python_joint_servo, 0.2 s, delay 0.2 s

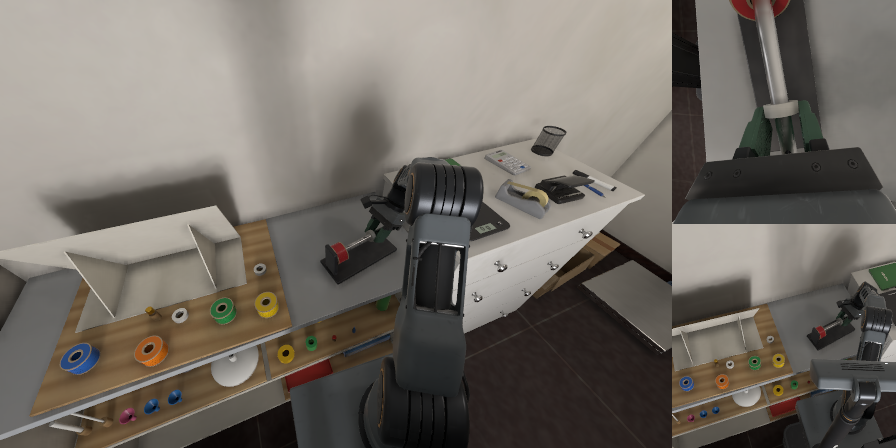R joints 26 40 88 24 76 38, 498 -134 73, -14 51 -85, 96 26 0, 35. Torso joints 488. Base. Camera 18 142 658, 67 -21 -71, -30 -95 0
arm.servo_j([0.459, 0.697, 1.527, 0.415, 1.330, 0.660])
arm.gripper.move(0.035)
torso.move(0.488)
base.move(0.000, 0.000, 0.000)

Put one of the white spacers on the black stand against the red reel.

arm.servo_j([0.350, 0.577, 1.739, 0.475, 1.213, 0.697])
